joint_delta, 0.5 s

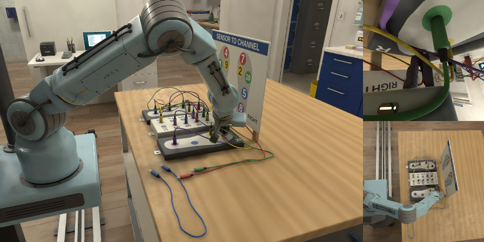R joints 31 54 41 103 -14 19 -64, 628 59 47, 28 46 -84, -86 51 -1, 10. Torso joints 516. Base. Camera 204 -741 480, 29 87 -41, 95 -32 0

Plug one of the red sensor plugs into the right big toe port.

R497499497499499505502490 B500500500
